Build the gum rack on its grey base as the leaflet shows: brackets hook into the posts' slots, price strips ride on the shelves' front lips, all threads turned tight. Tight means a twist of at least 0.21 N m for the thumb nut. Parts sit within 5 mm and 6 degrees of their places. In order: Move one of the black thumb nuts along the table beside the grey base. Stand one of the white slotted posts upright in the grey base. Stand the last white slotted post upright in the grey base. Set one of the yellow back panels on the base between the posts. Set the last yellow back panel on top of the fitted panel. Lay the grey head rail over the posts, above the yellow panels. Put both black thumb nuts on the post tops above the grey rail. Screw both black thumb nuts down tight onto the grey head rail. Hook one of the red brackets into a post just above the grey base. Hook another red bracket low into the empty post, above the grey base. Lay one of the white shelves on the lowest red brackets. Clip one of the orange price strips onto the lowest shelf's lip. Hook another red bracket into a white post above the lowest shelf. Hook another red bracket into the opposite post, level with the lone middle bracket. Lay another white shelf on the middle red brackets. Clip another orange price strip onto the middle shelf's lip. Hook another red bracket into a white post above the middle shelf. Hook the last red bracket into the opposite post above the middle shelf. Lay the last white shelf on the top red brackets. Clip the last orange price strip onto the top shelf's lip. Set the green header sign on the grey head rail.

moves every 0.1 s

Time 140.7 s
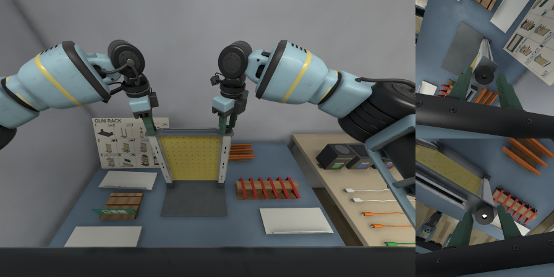C545 R516578343500600501563500578043e582538305 L450579343500600499458501591043e392539294 E500543

R500501500500449500500 L500501500500447500500
R501500500500449500500e500500500 L500500500500446500500
R500500500500448500500 L500499500500446500500
R500500500500448500500 L500499500500446500500e499494499
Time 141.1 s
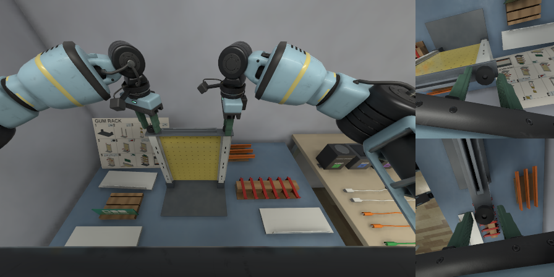C545 R516579343499600500491500600043e582540305 L450579343500600499406500533043e392538294 E500543

R500501500500449500500 L500500500500446500500
R500500500500449500500e500499500 L500500500500447500500
R500498500500448500500 L500499500500447500500
R500499500500449500500 L500500500500447500500
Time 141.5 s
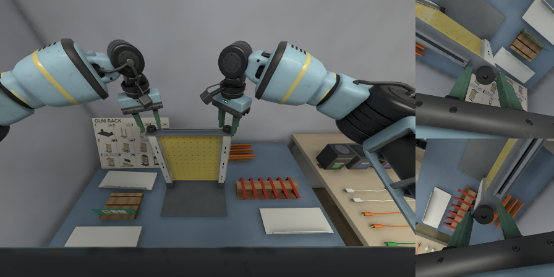C545 R517578343499600500424500565043e582540305 L450579343501600500411500455043e392536294 E500543

R499501500500448500500 L500501500500446500500
R500500500501448500500 L500500500500458500500
R500500500500449500500e501499500 L500500500500480500500
R500500500500461500500
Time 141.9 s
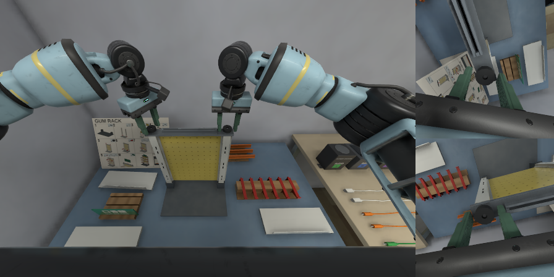C545 R516578343499600500400499493043e582541305 L450579343501600500450500413043e392536294 E500543

R500500500500481500500
hold
hold
hold
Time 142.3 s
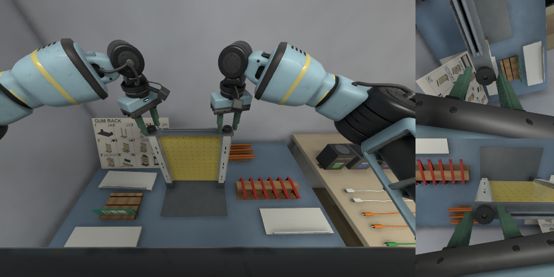C545 R516578342499600500403499477043e582541305 L450579343500600500450500413043e392536293 E500543

hold
hold
L500501500
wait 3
R500500500500500500484 L500500500500500500484
